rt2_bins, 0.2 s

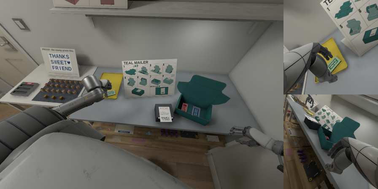R 535 -362 86, 15 24 -96, 50 82 28, 28, tips 15 28 134, 26 72 135, 7 72 135, -11 43 71. L 443 498 112, 2 0 -100, -89 -46 -2, 64, tips 12 -11 134, 26 -91 136, 7 -91 135, -11 -44 71. Base. Head 28 52. Camera 118 35 717, 54 29 -79, 47 -88 0

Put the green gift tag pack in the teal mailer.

0 128 128 128 128 128 128 187 128 128 128 128 128 128 128 128 128 128 128 128 145 151 119 128 128 157 97 128 128 128 128 128 128 128 128 128 128 128 128 128 128 128 128 128
